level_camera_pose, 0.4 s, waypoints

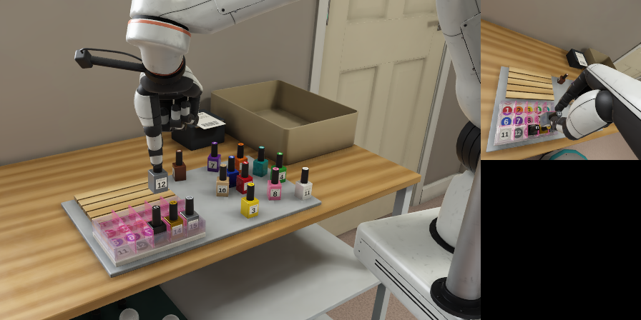R -137 388 841, -1 100 0, -7 0 100, 3, tips 21 48 176, 23 80 178, 9 64 89, -15 61 80, -31 59 72. Camera 593, 2 43 90, 100 -4 0
R466597460499600500493500600003t500500500i500500500m500500500r500500500l500500500

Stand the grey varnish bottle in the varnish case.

R458608451499600500494500600000t501510497i502491497l501500500
